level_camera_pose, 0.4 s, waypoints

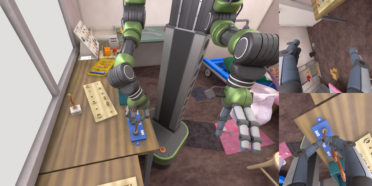R -8 483 371, -8 100 -2, -99 -7 13, 7, tips 0 -14 146, 12 4 141, -12 16 146. L 261 329 194, -13 70 -70, 13 71 69, 126, tips 0 75 145, 12 -74 147, -12 -74 147. Base. Camera 601, 1 65 76, 100 -1 0
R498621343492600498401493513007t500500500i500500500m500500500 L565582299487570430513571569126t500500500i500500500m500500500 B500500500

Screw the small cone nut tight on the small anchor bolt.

R499621342493600502426493567000t500516494i500481488 L565582298
